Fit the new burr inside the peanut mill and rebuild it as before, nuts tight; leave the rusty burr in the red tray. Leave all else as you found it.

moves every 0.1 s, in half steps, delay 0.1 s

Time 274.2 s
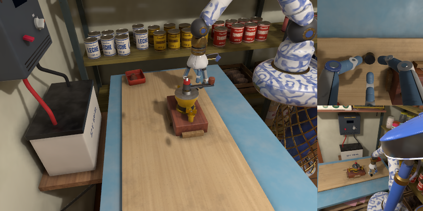C536 R541630470500600499462499408039t500472647i523514647m476514646e599511483

R498534501
R500536500t500503500i497498500m502499500
R500528500t500506500i495497500m504498500
R500518500
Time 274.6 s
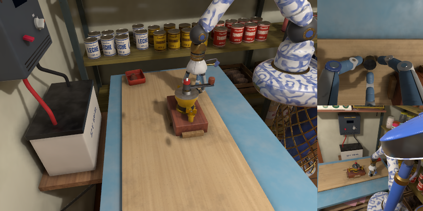C536 R541637470500600499462499408035t500475647i522512647m477513646e594515483

R500508500t500506500i495497500m504498500
Rt500506500i495497500m504498500
R500500500t500506500i495497500m504498500
Rt500502499i498499499m501500500
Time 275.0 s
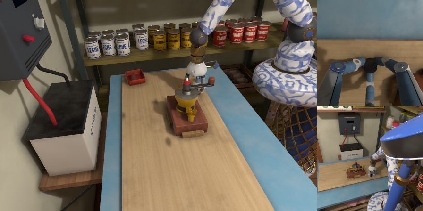C536 R541638470500600499462499408027t500480647i518511647m481511647e594516483

Rt500506497i492495496m507496497
Rt500510494i486491492m513492493
Rt500514493i483489490m517490491
Rt500513494
